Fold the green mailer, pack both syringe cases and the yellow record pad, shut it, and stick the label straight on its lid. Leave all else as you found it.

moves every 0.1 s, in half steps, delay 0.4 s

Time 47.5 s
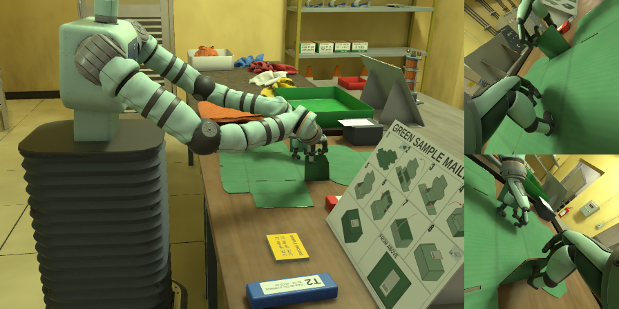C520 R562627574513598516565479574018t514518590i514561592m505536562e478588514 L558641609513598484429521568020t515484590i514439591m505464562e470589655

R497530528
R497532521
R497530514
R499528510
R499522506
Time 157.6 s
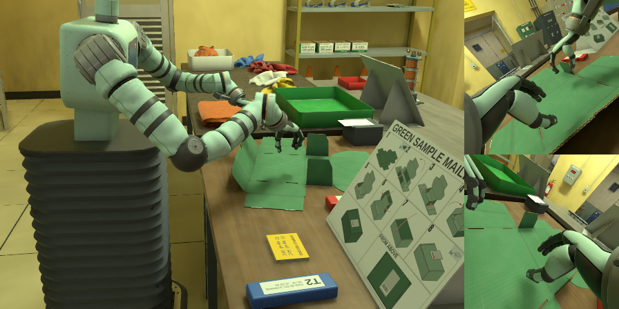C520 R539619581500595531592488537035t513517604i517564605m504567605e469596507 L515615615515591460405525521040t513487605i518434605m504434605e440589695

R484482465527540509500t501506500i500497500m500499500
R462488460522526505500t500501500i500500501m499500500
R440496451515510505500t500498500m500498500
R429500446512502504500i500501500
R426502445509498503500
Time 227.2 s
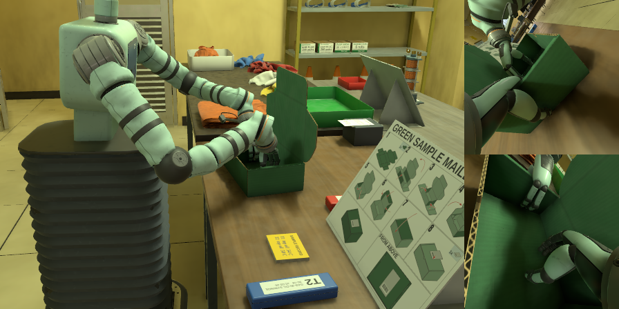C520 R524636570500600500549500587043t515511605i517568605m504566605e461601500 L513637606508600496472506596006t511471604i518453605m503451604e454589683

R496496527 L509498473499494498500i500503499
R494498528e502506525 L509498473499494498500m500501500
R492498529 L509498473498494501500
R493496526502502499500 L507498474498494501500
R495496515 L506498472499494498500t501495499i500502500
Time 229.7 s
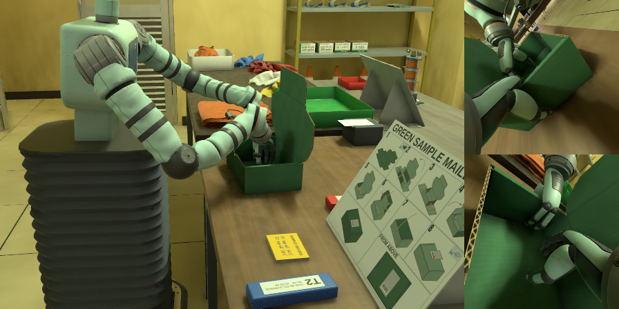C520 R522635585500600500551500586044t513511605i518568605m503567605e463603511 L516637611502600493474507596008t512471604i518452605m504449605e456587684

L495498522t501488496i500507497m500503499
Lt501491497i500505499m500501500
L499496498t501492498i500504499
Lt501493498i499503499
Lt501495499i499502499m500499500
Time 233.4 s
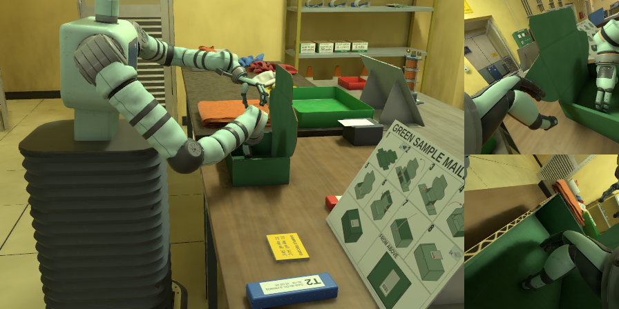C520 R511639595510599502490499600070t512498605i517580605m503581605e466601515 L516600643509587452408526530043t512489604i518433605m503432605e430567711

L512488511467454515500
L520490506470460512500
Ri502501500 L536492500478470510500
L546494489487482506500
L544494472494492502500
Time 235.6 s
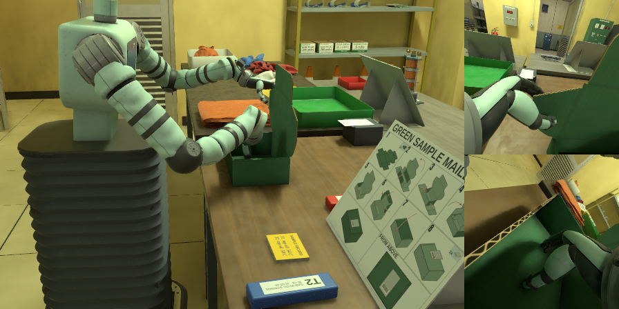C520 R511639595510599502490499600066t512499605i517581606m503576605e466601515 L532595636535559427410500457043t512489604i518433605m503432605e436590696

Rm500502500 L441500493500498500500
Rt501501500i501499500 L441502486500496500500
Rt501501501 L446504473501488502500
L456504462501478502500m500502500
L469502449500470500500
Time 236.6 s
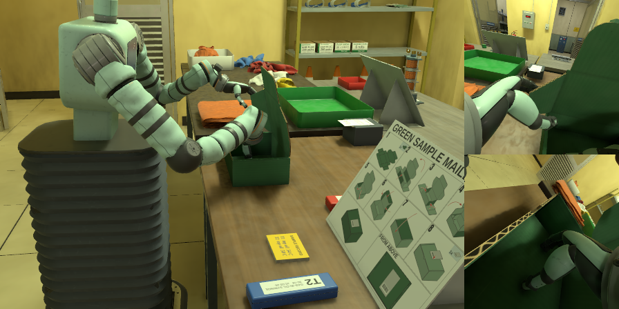C520 R511639595510599502490499600069t512497605i517580605m503580605e466601515 L513596626549559436421500439046t512489604i517430605m503431605e424603687

L538494444500478500500i501506500e543504412
L546494453500480500500i501506500e546494425
L553494463501482502500e547486441
L556498473500486500500
L558500483500492500500
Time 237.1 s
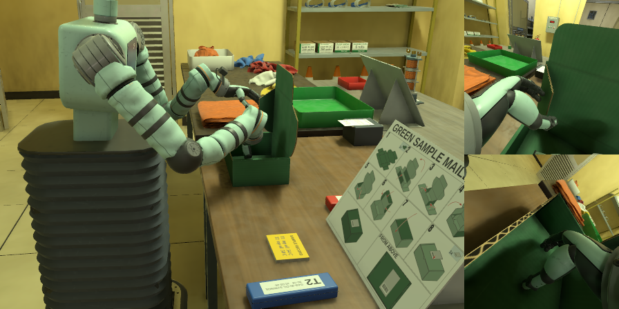C520 R511639595510599502490499600070t512498605i517580605m503581605e466601515 L518595611565559452441500420045t512489604i518431605m503433605e433614658

L552502492500496500500
L531502496i500499500
Li500498500
Li500497501
hold
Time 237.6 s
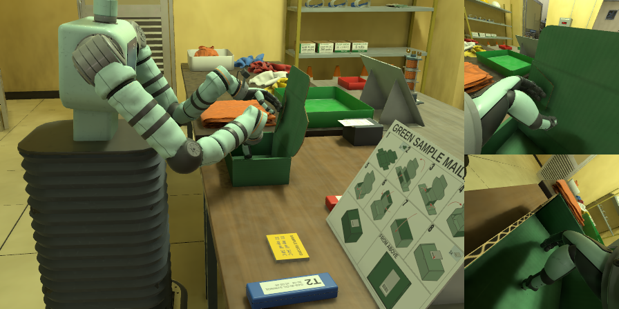C520 R511639595510599502490499600070t512498604i517580605m503581605e466601515 L533595603570559461452499412042t512489604i518436605m503432605e445611643

Li500496501
hold
L497498502500502500500i500495500
L465496508500512500500e479512526
L432494516500522500500i500495500e456520550
L423498531500532500500i500496500e445518581
R499508496 L429502549500542500500e443504614
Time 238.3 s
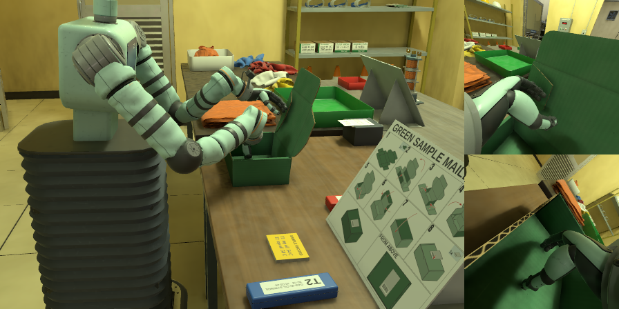C520 R511639595511599502490499600070t512498604i517581605m503581605e466601515 L535595603571559461452500412043t512489604i518435606m503432605e448609642

R497478488 L443504563501550502500e445480646
R496440479 L456502572501554502500e447448664
R495414477t500499500i500501500 L456500572500552500500i500502499e439426659
R494410476i500499500 L452498562500548500500t500501500m500499500e437414639
R498418463504508502500t500505500i500496500m500498500 L455500541509544499500i500502500
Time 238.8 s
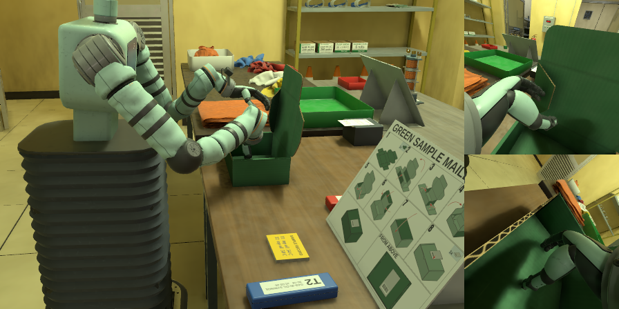C520 R511639595510599501490500600069t512499605i517581605m503581605e466601515 L519595609560559446433500426045t512489604i518430606m503432605e436613660

R505428449507516503500t500502500i500497500 L463504517519542497500t500502500i500499500m500498500
R513444425510528505500t500504500i500496500m500495500 L478506495530544495500
R522458405515538509500t500504500i500494500m500495500e465498425 L491506482537544495500t500503500i500498500m500498500
R523464397517544508500m500495500e454502425 L495506477541544493500i500498500m500498500
R523466399517546508500t500504500i500494500m500495500e451498429 L493506478541544493500i500498500m500498500
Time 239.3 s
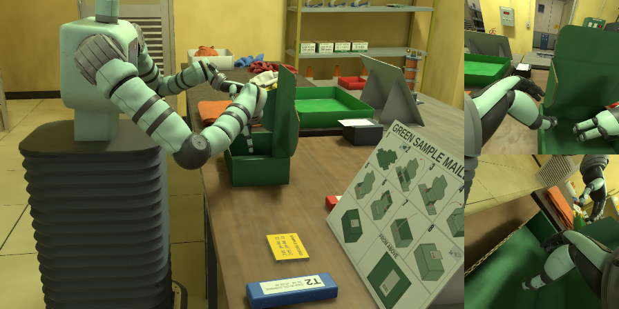C520 R510619588511599502493499600068t513499605i518579605m503581605e471595506 L507596626530561427407502463045t512489604i518432605m503432605e421594698

R520468413519544511500t500504500i500495500m500495500e454498444 L491504479541542493500t500502500i500498500m500498500
R521474429521544515500t500504500m500495500 L491506479541542493500i500498500m500498500
R522482450525544517500t500504500m500495500 L494508480539542494500t500503500i500497500m500497500
R521486467529544522500t500504500m500497500 L495506477539542494500i500498500
R522488471530546524500t500504500i500496500 L494506476539542494500t501503500i500497500m500496500
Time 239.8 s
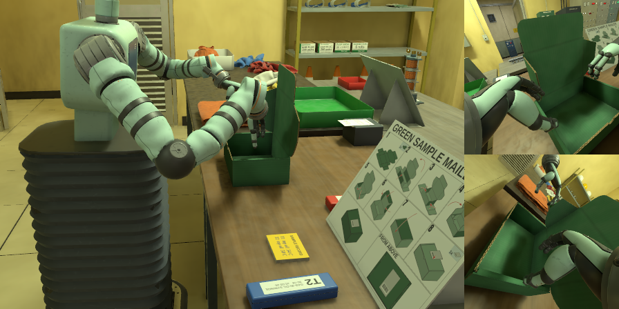C520 R515607564507599513528486595055t513505605i518571605m503574605e462593486 L503599623507583445401513506050t512492604i518429605m503429605e431578706

R520488472530546521500t501513498i500490499m500496499 L494508476538542492500
R519488474530544521500t500502500i500499500m500499500e473522503 L496510472535544492500t500503500i500498500
R517488475530544521500t500498500i500503500e476522506 L500516464530548490500t500502500
R517488475529544522500m500502501e477520505 L509528449518552491500
R519488474529544522500 L518536436509554492500
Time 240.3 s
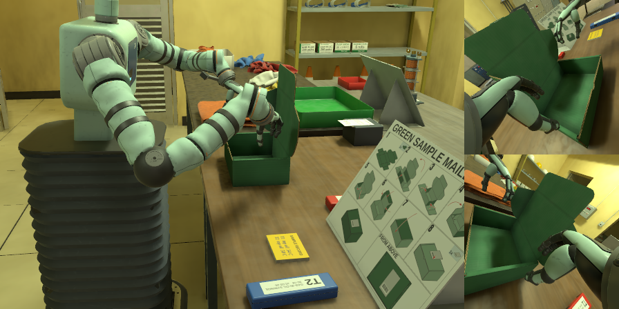C520 R522602551499593536569474568044t513510605i518567605m504568605e453594479 L502603618498598479414509550057t512495604i518426605m503426605e446570703

R520490475530544521500m500501500 L523538433505556492500
R518488476530544521500 L523540433502556492500t500501500i500499500
R515488476530544521500 L522544435502552492500
R517488479528544520500e490520525 L520548442503544493500t500502500i500498500m500498500
R531490492523534516500 L513562458499526496500t500503500i500497500m500497500
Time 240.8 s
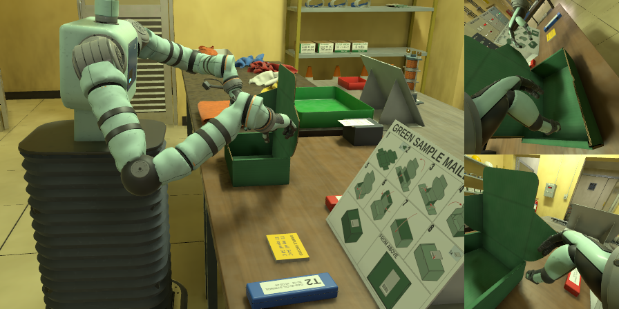C520 R527599545501579562594479525043t513511605i518567605m504567605e446599479 L504610606504600502447500585061t513498604i518424605m503424605e460572692

R542492506517524511500 L510574475t500502500i500498500m500498500
R539494527509512506500 L506570487499500498500t500503500i500497500m500497500
R527494545501504502500 L501558494e486538478
R508496552 L499546498e485532484
R493496552 L497534499
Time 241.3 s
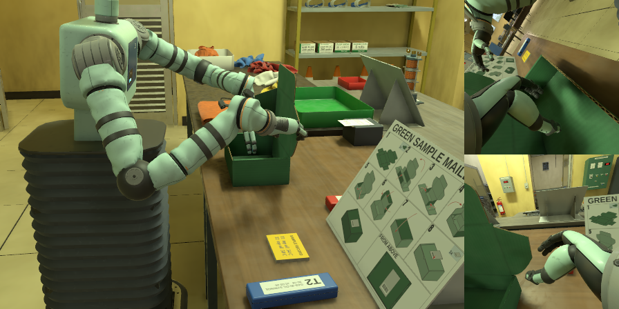C520 R535595539516561578598497483043t513511605i518567605m504568605e443604484 L510624589510599502488500599065t513499604i518422605m503422605e468579675

R490496533 L497518502
hold
hold
R503498501
R497498499 Lt502500500
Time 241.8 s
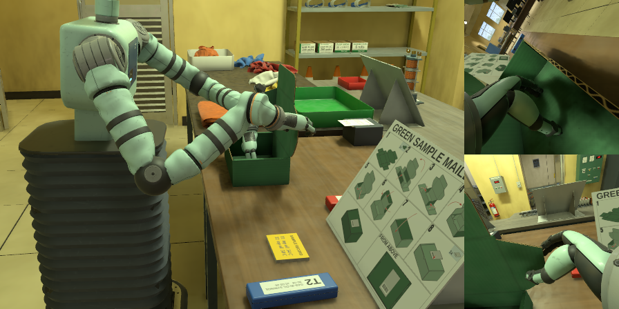C520 R541595550519559579597500477043t513511605i518567605m504568605e450605493 L511639587511599500488501599070t512502604i518420605m503419605e465587670

R473498496 Lt502500501i502499501
R448500493500502500500 Lt502500501
R438502497
R440502503500504500500 Lt502500500i502499500
R444504520500516500500 Lt501498500i501500500m500501500
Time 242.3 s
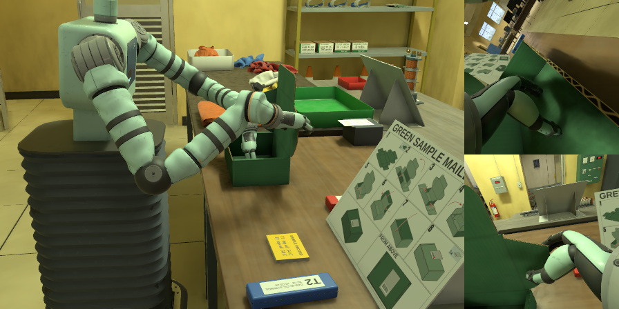C520 R540595552519559579597500477043t513511605i518567605m504568605e450606494 L511639587511599500488501599070t512502604i517420605m503419605e465588670

R447506537500530500500m500498500 Lt501492501i500504501m500503501
R461500549501536502500m500497500 Lt501485501i500508501m500505500
R474496560501534502500e485528594 Lt501486501
R490494566500530500500i500497500m500498500e510512570 Lt502488501i501507500
R501494568500526500500m500500499e530500554 Lt502490501i501506500m500499500
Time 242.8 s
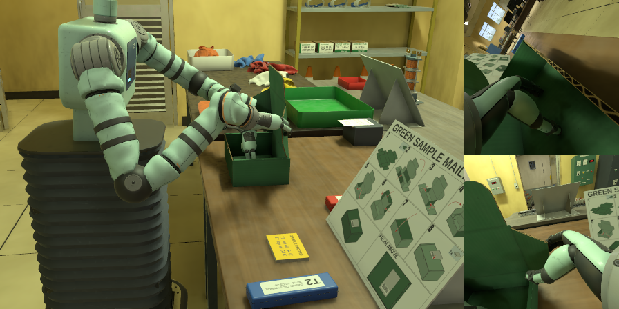C520 R524596552525559577595500470045t513511605i518569605m504570605e437611494 L511639587511599500488501599070t512502605i517420606m503419605e465588670

R513494563498524501500i501496501m500501500e544492545 Lt502493500i501505500
R524492559500524500500e554486543 Lt501494500i501504500m500497500
R533492557500522500500i501495500e559480540 Lt501496500i501503500
R539494553500520500500e563476538 Lt501497501i501502501
R547496543500516500500e555474536 Lm500498500
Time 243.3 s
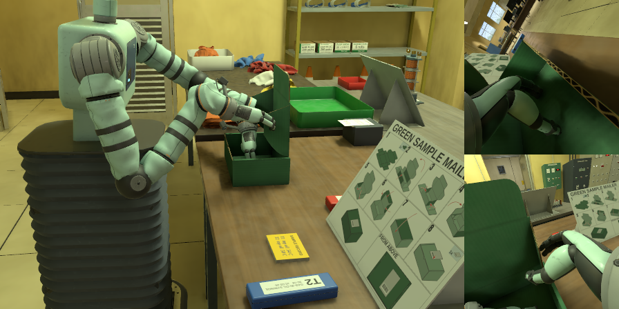C520 R519596567547558566581500442044t513511605i517569605m504567605e435617515 L511639587511599501488501599067t511501605i517419605m503424605e465588669

R553498530500512500500e542478535 Lt501498501
R548500519500506500500e534480523 Li501501500
R538502511500502500500i500501500e527484509 Lt501499500
R522502505
Ri500502500 Lm500499500
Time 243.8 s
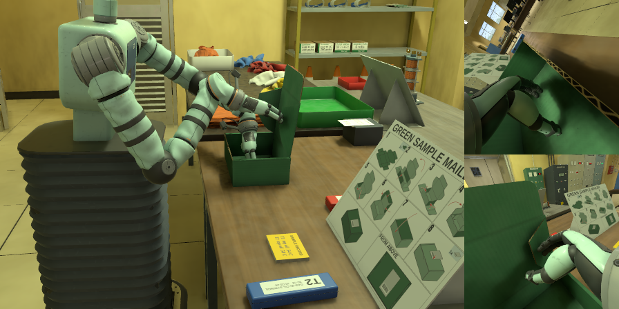C520 R529594581560559555568500426043t513511605i518565605m503568605e450612526 L511639587511599501488501599069t512502605i517419605m503421605e465588669

Ri500503500
Ri500504500
Lt501499500
Ri500505501
R496498498500498500500
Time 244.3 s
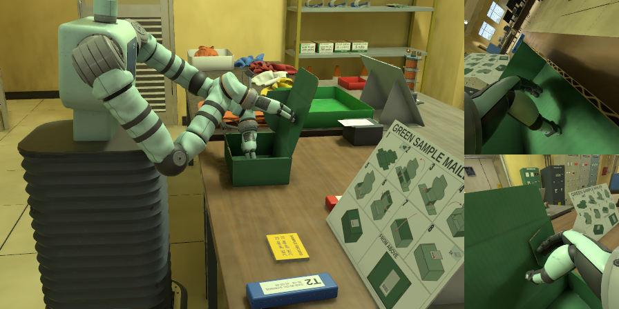C520 R537595584561559553565500424042t513511605i518565605m503568605e456609529 L511639587511599501488501599070t511502604i517419605m503420605e465588669

R467496486500488500500i500505501
R439494468500478500500i500504500e470518436
R432496451500468500500e471512397
R442502437501458502500e469498372 L499510503
R460504428499450503500e475474347 L494478506i501501501
R475502421498446501500e477446333 L490440511
R475500421500448500500i500498500e471424338 L489412512t501501500i500500501
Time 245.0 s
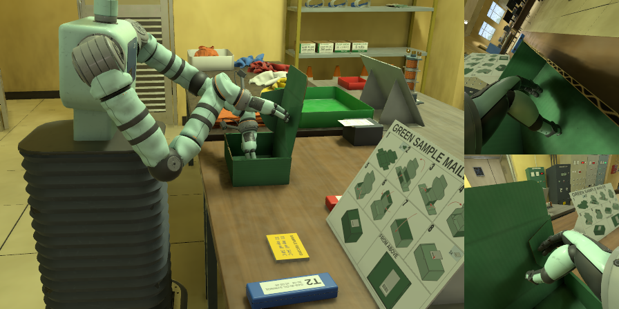C520 R530594581557558558572500430044t513511605i518569606m503568605e452611522 L511639587511599501488501599070t512502604i517419605m503420605e465587669

R465500425500454500500i500497500 L487408513t500502500i500499500m500499500
R454500430497462502500 L484416523499496503500t500502500
R449502440491468501500 L480426539501490504500t500503500i500498499m500497500
R462502460479466501500 L474446567499482506500t500504500i500496499m500496500
R479500478468462502500 L468464590497472509500t500502500i500497500m500498500
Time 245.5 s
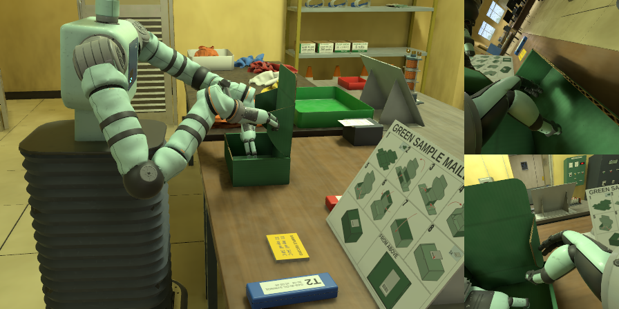C520 R519596562526559576595500468045t513511605i518570606m503568605e444602482 L510628589511599501488500599069t512501604i518420606m503419605e467582674

R491498489464460500500 L466472601496468512500t500505499i500495499m500495500
R494498494463460495500 L465474599496468512500t500501500i500498500m500498500
R492498495464460492500 L466474594498474508500t500504499i500496499m501495500
R492498495465460490500 L467474586499478506500
R491500494465460487500 L474474574499468506500
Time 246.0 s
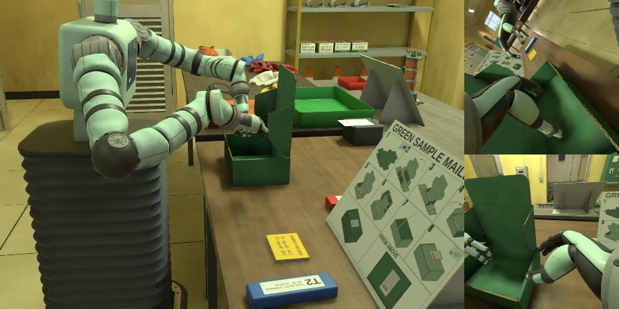C520 R508597548499571571600499502044t513511605i518568606m503568605e439577459 L504611603507600501474500597078t512506604i518416605m503416605e462571689

R488502493469460485500 L484476563499458503500m500499500
R486500493470458484500 L491472551501462502500
R483500489471458481500 L493470538501472502500
R483500489472458480500 L496480519501484502500
R483496489474460479500 L499492506502494499500
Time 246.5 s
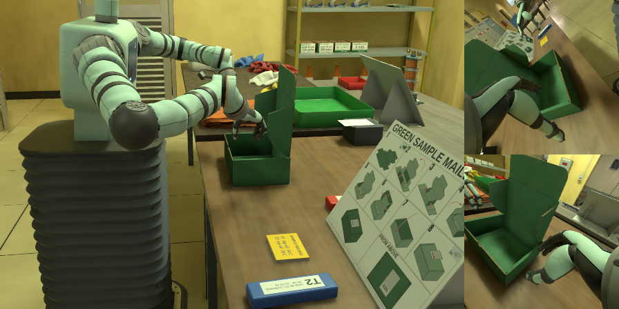C520 R505599546485591539592498540044t513511605i518568606m503568605e449563457 L496604627501600500448501586081t512510603i518411604m504411605e443559708

R485496491479468483500
R488498493484476487500
R492498495493486493500
R496498498499496498500
hold
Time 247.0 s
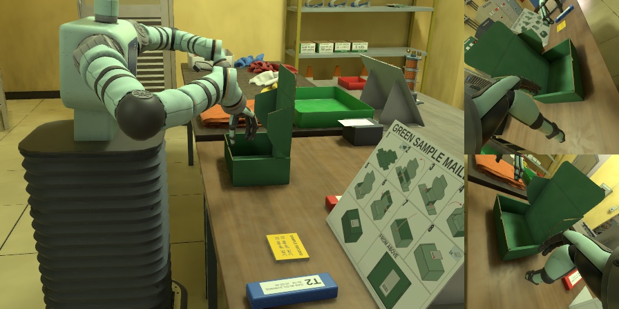C520 R502599542494600508568498573044t513511605i518568606m503568605e452559458 L495599636500600500430500572081t512510603i518411604m504411605e436551713

R498498501
hold
hold
L496496501
hold
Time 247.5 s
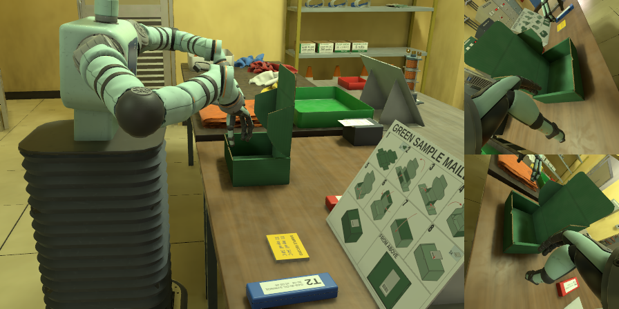C520 R501599541500600500559500581044t513511605i518568606m503568605e452557457 L495599636501600501431500572081t512510603i518411604m504411605e436552713

hold
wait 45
R523500495502522503500
R549504487506546506500
R556506487509552506500
R556506487508552505500t500497500i500503500m500503500e518526517
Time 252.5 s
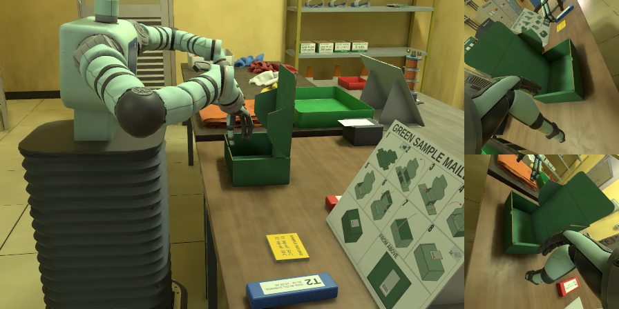C520 R501599541500600500559500581044t513511605i518568606m503568605e452557457 L494599636501600501431500572081t512510603i518411604m504411605e436551713

R556504487508554505500t500493500i500507500m500507500
R556504487509554503500t500498500i500503500m500502500
R556506487510554501500t500494500i500506500m500506500
R557506485510554501500t500494500i500506500m500506500
R557506485510554501500
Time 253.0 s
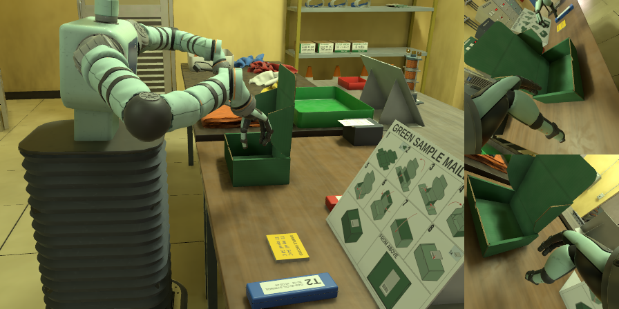C520 R513601538496600507584500554045t513510605i518568606m503568605e456561460 L495599636501600501431500572081t512510603i518411604m504411605e436551713

R556506487509554499500
R556506487511554498500
R556506487509554496500
R556508487508554495500
R556508487510554493500
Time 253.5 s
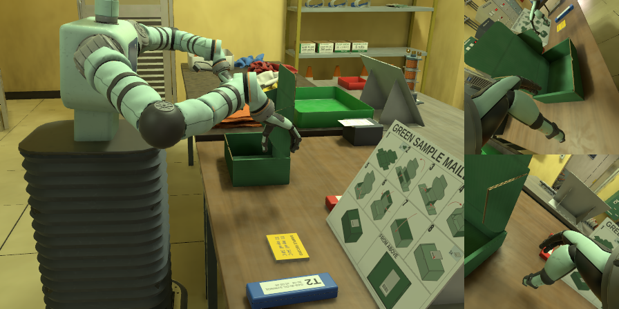C520 R527603535498599517599500510061t513503605i518577606m503576605e462567466 L494599636501600501431500572081t512510603i518411604m504411605e436551713

R555508486510554493500
R554510484507554493500
R553510487506554491500
R552512488508554490500
R552514485507554488500
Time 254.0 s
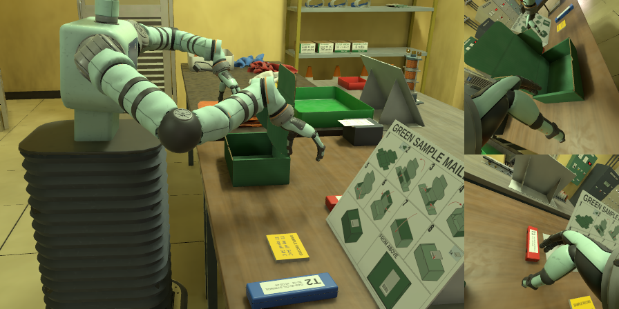C520 R544606532510596525592501460064t513501605i518578606m503578605e469573476 L494599636501600501431500572081t512510603i518411604m504411605e436551713

R552516485505554490500
R551518486504552488500
R549524487502552489500
R542534487501546490500
R532540491501536490500
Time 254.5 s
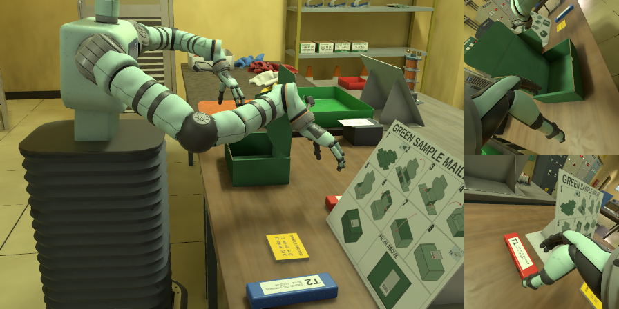C520 R562610528531593522556501417065t513501605i518578606m503578605e477578490 L494599636501600501431500572081t512510603i518411604m504411605e436551713

R516526495500520493500
R502506496
R498498497499502498500
hold
hold
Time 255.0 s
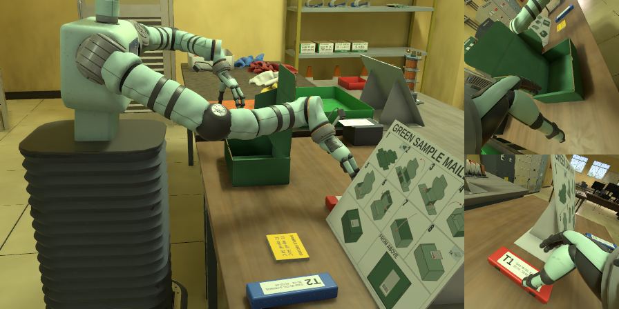C520 R575619524545589507515501401065t513501605i518578606m503578605e485577510 L495599636501600501431500572081t512510603i518411604m504411605e436551713

hold
hold
R497496499
hold
hold
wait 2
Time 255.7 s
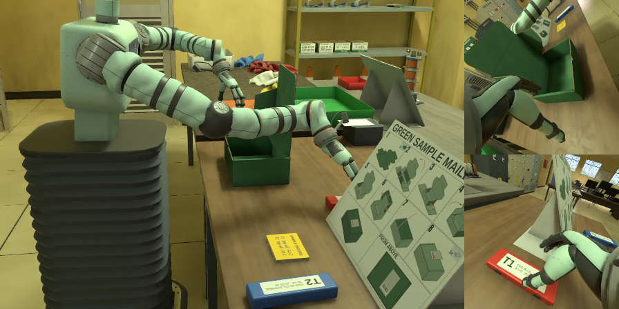C520 R576621524547588505512500401065t513501605i518578606m503578605e485577513 L495599636501600500431500572081t512510603i518411604m504411605e436551713

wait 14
R491526504500504500500
R484556508500506500500e497510525
R485560507500504500500
R492554503
R494544502
R496526498
R496512498
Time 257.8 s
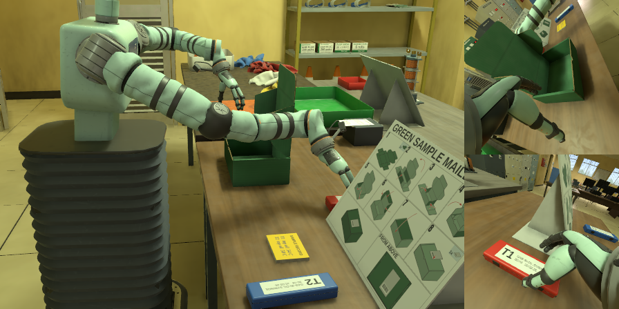C520 R574629525547588504509500400065t513501605i518578606m503578605e485578515 L494599636501600501431500572081t512510603i518411604m504411605e436551713

hold
hold
Rt500502500i500499500m500497500
Rt500508500i500493500m500492500
Rt500512500i500489500m500488500
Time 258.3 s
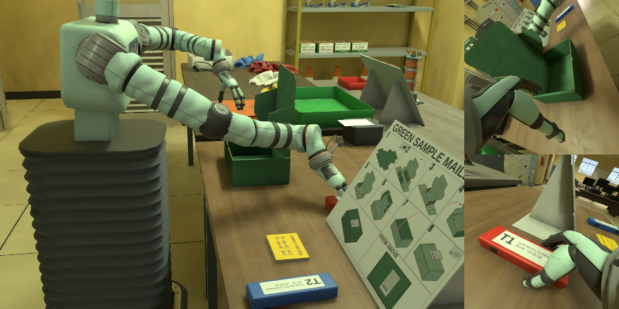C520 R574638525547588504508500400065t513501605i518578606m504578605e484580521 L494599636501600500431500572081t512510603i518411604m504411605e436551713

Rt500511500i500490500m500488500
Rt500510500i500490500m500489500
Rt500505500i500498500m500499500
Rt501521496i500489498m500495498
Rt503535490i499481496m500491497
Rt503537489i499478495m500489497
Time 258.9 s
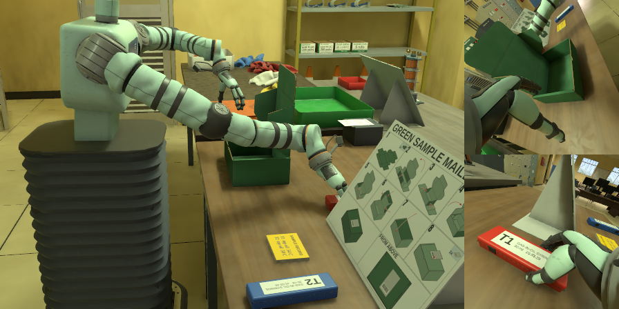C520 R574638525547588504508500400047t513509605i518569606m504569606e484580521 L494599636501600500431500572081t512510603i518411604m504411605e436551713

Rt503538487i499474493m500484496
hold
hold
Rt503535489i500476495m500486497
Rt502527493i500482497m500489498
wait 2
R497494499
R497478499
R496460498
R497466495
Rt503529492i500480496m500488497
R497494499
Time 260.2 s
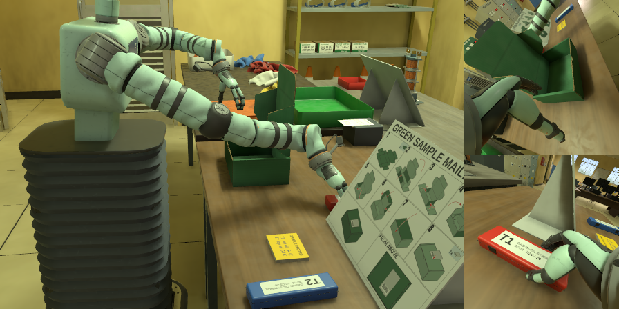C520 R574638525547588504508500400044t513511605i517568605m503568605e484580521 L494599636501600500431500572081t512510603i518411604m504411605e436551713

Rt503533490i500478495m500487497
Rt503537488i500476494m501486497
Rt503538487i500475494m501485497
hold
Rt504538487i499475494
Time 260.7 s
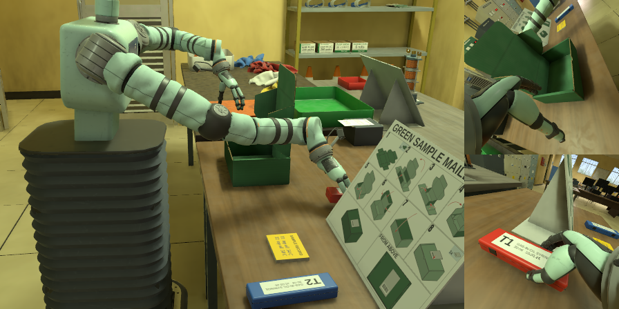C520 R574633525547588504509500400044t513511604i517568605m503568605e484579517 L494599636501600501431500572081t512510603i518411604m504411605e436551713

hold
hold
hold
Rt505536488i499476494
hold
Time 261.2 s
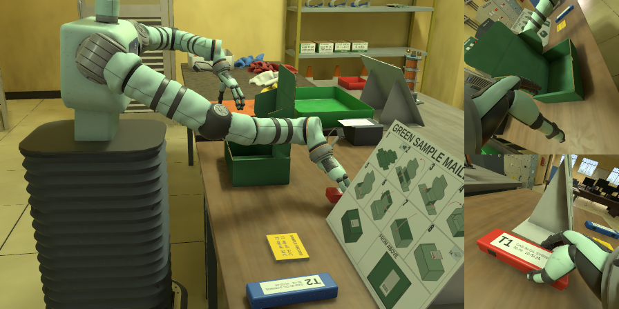C520 R574633525547588504509500400043t512512604i518568605m504568605e484579517 L494599636501600500431500572081t512510603i518411604m504411605e436551713

hold
hold
Rt504535489i499477495m500486497
hold
hold
hold
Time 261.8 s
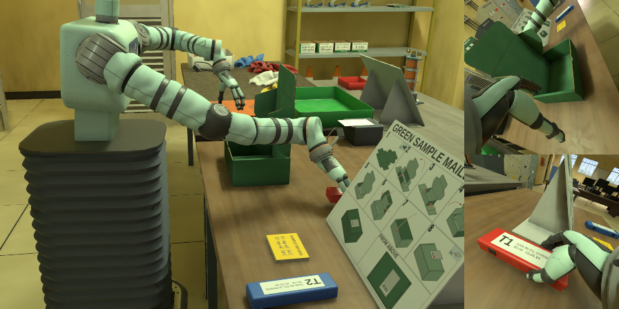C520 R574633525547588504509500400043t513512605i518568605m504568605e484579517 L495599636501600500431500572081t512510603i518411604m504411605e436551713

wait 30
R484472501502492499500
R468448502503482501500
R447456499506470501500e466518408
R430474498507460500500e453518395
R416482495507452500500e441514391
R407484493507448500500e432502389
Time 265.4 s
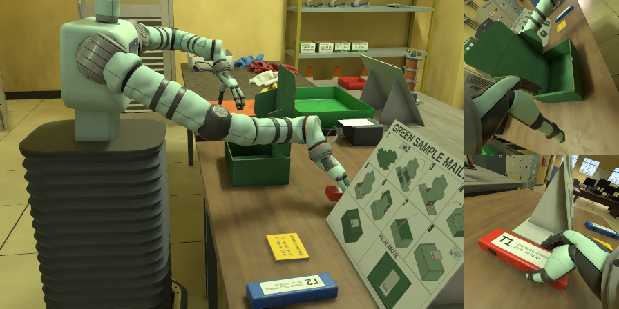C520 R573631526547588505511500401043t513512605i518568605m504568605e483581514 L495599636501600500431500572081t512510603i518411604m504411605e436551713

R402482489507446500500e428484389
R399478487508446502500e423466393
R396470487507446500500e421450401
R395466492509444499500e422438410
R397462503507444500500e429428424
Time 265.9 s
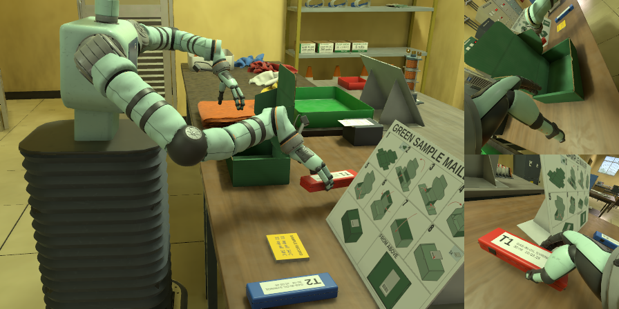C520 R553623526540587527548505412043t513512605i518568605m504568605e468585485 L494599636501600500431500572081t512510603i518411604m504411605e436551713

R401460517507446500500e443424442
R410458542504446499500
R421462566502448499500
R439468590499454498500
R455476610498460497500
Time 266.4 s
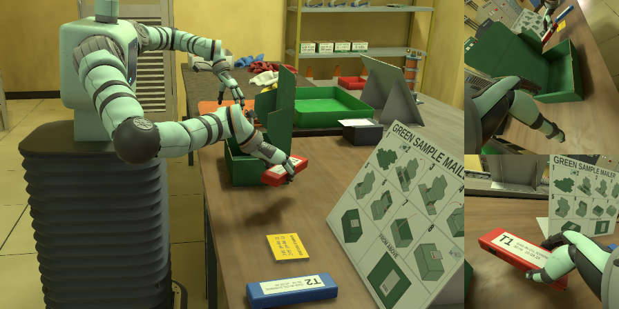C520 R525616525521585549585509448043t514512605i518568605m504568605e447571459 L494599636501600500431500572081t512510603i518411604m504411605e436551713

R473482623497466495500
R486488626494472494500
R495496625494478494500t502535489
R502506620496482493500
R507526598496488493500
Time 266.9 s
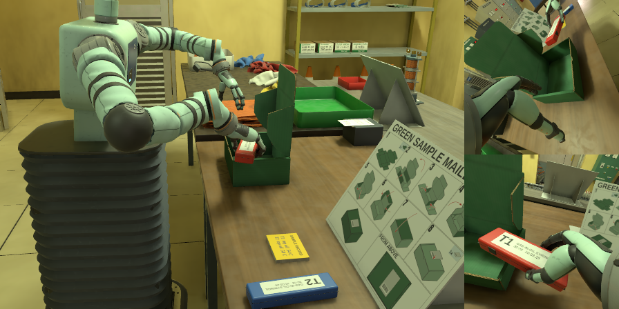C520 R505607545499585553599507490043t514512605i518568605m504568605e448566458 L494599636501600501431500572081t512510603i518411604m504411605e436551713

R511546572497492495500e522540567
R511564536499496496500e498534537
R510576508e480534513
R505576497e474534505
R501570494e476528504
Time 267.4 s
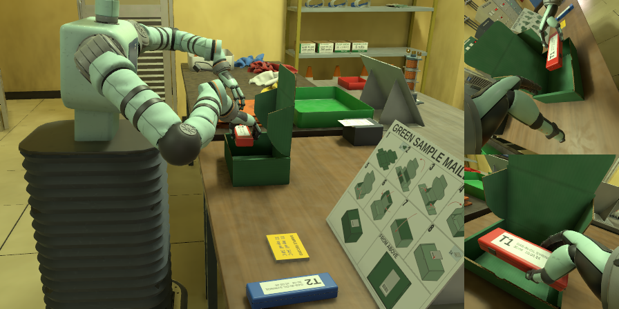C520 R505609576494588548600502509043t513512605i518568605m504568605e468583482 L495599636501600501431500572081t512510603i518411604m504411605e436551713

R499558496
R498542497
R498524497
R498512497
hold
